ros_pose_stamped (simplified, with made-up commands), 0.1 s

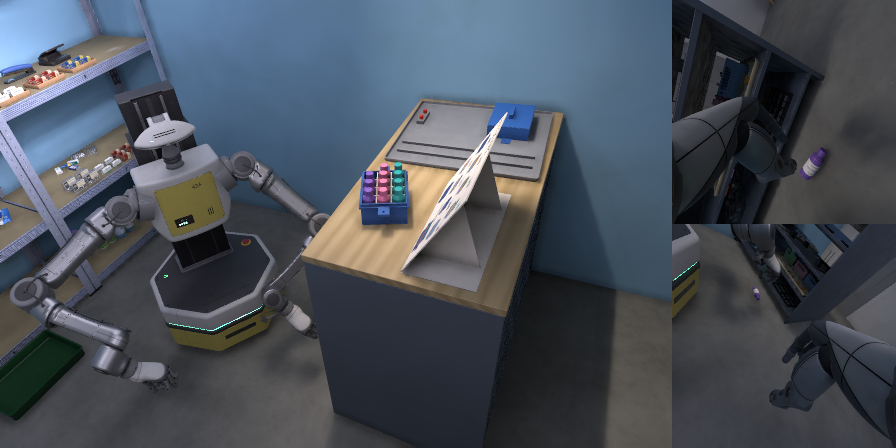R 549 -326 328, 0 0 -100, 34 94 0, 31, tips 13 18 134, 16 83 135, 7 47 80, -11 44 71. L 521 228 188, -12 42 -90, -97 -23 2, 16, tips 15 -28 134, 17 -74 136, 7 -47 80, -11 -43 71. Base. Camera 1709 -146 1700, -71 33 -62, 49 87 -11
right_pose: {position: {x: 0.5494, y: -0.3262, z: 0.3279}, orientation: {x: 0.173, y: 0.985, z: -0.002, w: 0.001}}
right_gripper: {position: 0.0310}
right_thumb: {thumb_x: 0.0132, thumb_y: 0.0180, thumb_z: 0.1341}
right_index: {index_x: 0.0164, index_y: 0.0834, index_z: 0.1350}
right_middle: {middle_x: 0.0069, middle_y: 0.0471, middle_z: 0.0799}
right_ring: {ring_x: -0.0108, ring_y: 0.0435, ring_z: 0.0710}
left_pose: {position: {x: 0.5212, y: 0.2277, z: 0.1875}, orientation: {x: -0.763, y: 0.606, z: 0.183, w: 0.131}}
left_gripper: {position: 0.0162}
left_thumb: {thumb_x: 0.0149, thumb_y: -0.0282, thumb_z: 0.1338}
left_index: {index_x: 0.0165, index_y: -0.0741, index_z: 0.1357}
left_middle: {middle_x: 0.0070, middle_y: -0.0472, middle_z: 0.0799}
left_ring: {ring_x: -0.0111, ring_y: -0.0435, ring_z: 0.0711}
base: {forward: 0.0000, left: 0.0000, turn_left: 0.000}

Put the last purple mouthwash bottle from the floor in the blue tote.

right_pose: {position: {x: 0.5494, y: -0.3260, z: 0.3274}, orientation: {x: 0.173, y: 0.985, z: -0.001, w: 0.001}}
right_thumb: {thumb_x: 0.0130, thumb_y: 0.0179, thumb_z: 0.1341}
right_middle: {middle_x: 0.0069, middle_y: 0.0472, middle_z: 0.0796}
right_ring: {ring_x: -0.0108, ring_y: 0.0439, ring_z: 0.0708}
left_pose: {position: {x: 0.5322, y: 0.2565, z: 0.1450}, orientation: {x: -0.771, y: 0.568, z: 0.238, w: 0.166}}
left_gripper: {position: 0.0160}
left_thumb: {thumb_x: 0.0146, thumb_y: -0.0281, thumb_z: 0.1338}
left_index: {index_x: 0.0164, index_y: -0.0730, index_z: 0.1357}
left_middle: {middle_x: 0.0070, middle_y: -0.0473, middle_z: 0.0800}
left_ring: {ring_x: -0.0111, ring_y: -0.0438, ring_z: 0.0705}
